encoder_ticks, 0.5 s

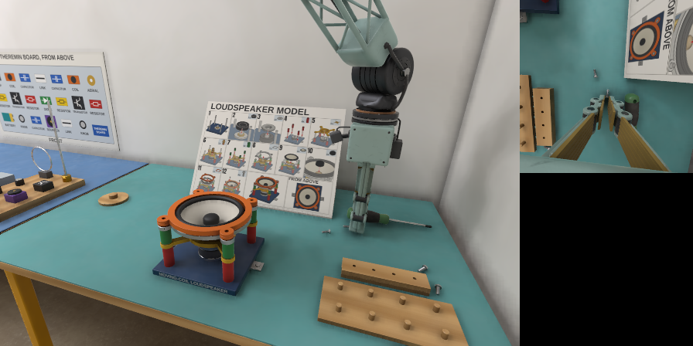R joints 41 52 77 0 50 -125, 729 -619 29, 0 0 -100, 99 -10 0, 9. Torso joints 19. Camera 95 -565 375, 89 27 -36, 30 -95 2
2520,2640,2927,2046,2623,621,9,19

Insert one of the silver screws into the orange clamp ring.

2451,2609,2853,1901,2887,830,0,19
